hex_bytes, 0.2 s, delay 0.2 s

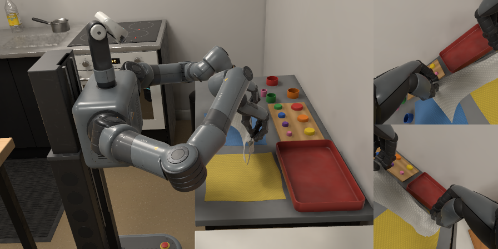R 180 658 1022, -1 100 0, 100 1 1, 0, tips 15 40 122, 23 47 124, 6 50 126, -13 47 121. L 178 657 1205, -1 100 1, -100 -1 -2, 0, tips 19 -52 118, 25 -65 126, 6 -63 123, -13 -57 121. Base. Camera 829, -3 51 86, 100 7 0

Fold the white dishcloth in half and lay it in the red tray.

67C85484980180981DFFF80080080080080080080080080080080080098779084981380E83DFFF800800800800800800800800800800800800800800800
